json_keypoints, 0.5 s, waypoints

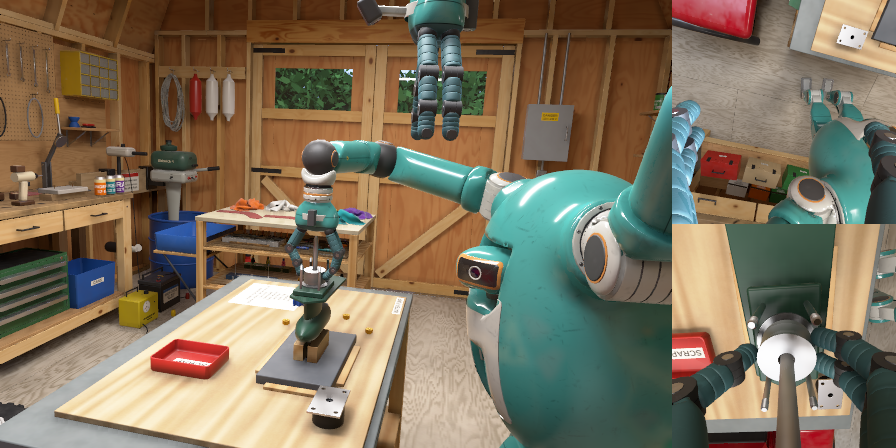R 453 -123 213, 1 1 -100, -98 20 -1, 42, tips 0 -30 145, 12 29 147, -12 30 147. L 305 316 504, 0 0 -100, 0 -100 0, 126, tips 0 75 145, 12 -74 147, -12 -74 147. Base. Camera 384 862 485, 3 -98 -17, -100 -4 5
{"right": {"points": [451.8, -123.7, 333.3, 483.5, -129.1, 213.6, 422.6, -116.9, 213.0], "thumb": [0.0, -29.6, 145.2], "index": [11.5, 29.3, 146.9], "middle": [-11.5, 30.0, 146.7]}, "left": {"points": [304.8, 316.4, 624.2, 305.2, 243.3, 504.2, 305.0, 389.4, 504.2], "thumb": [0.0, 75.1, 145.4], "index": [11.5, -74.1, 146.5], "middle": [-11.5, -74.1, 146.5]}, "base": [0.0, 0.0, 0.000]}

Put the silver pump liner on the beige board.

{"right": {"points": [452.2, -123.2, 338.6, 473.4, -126.5, 218.8, 433.5, -118.5, 218.5], "thumb": [0.0, 5.3, 130.6], "index": [11.5, 0.2, 137.3], "middle": [-11.5, 0.1, 136.2]}, "left": {"points": [304.9, 316.4, 624.2, 305.3, 243.3, 504.2, 305.0, 389.4, 504.2]}, "base": [0.0, -0.1, 0.000]}
